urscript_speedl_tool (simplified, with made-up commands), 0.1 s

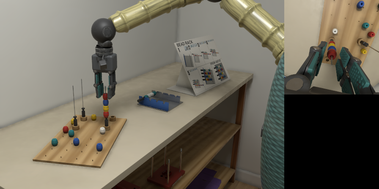R -135 378 1112, 0 100 1, -97 0 25, 32. Base. Camera 541, 0 33 94, 100 -1 0

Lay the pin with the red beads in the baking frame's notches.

speedl(in_tool([0.008, -0.002, -0.061, 0.00, -0.54, 0.00]), a=5)
rq_move(181)
set_base([0.000, 0.000, 0.00])
